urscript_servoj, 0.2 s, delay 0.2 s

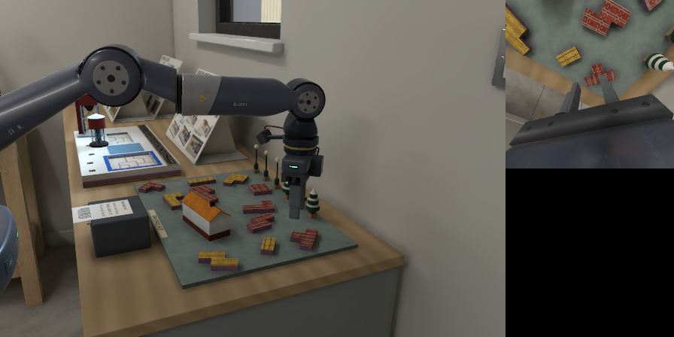R joints 14 73 20 0 87 27, 714 -162 92, -1 -1 -100, 65 76 -1, 39. Torso joints 512. Base. Camera 317 -851 452, 37 87 -33, 92 -39 1
servoj([0.2404, 1.2739, 0.3444, -0.0072, 1.5270, 0.4662])
rq_move(165)
set_torso([0.512])
set_base([0.000, 0.000, 0.0000])

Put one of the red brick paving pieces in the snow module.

servoj([0.2331, 1.3317, 0.2848, -0.0058, 1.5211, 0.4786])
set_base([0.000, 0.000, -0.0005])
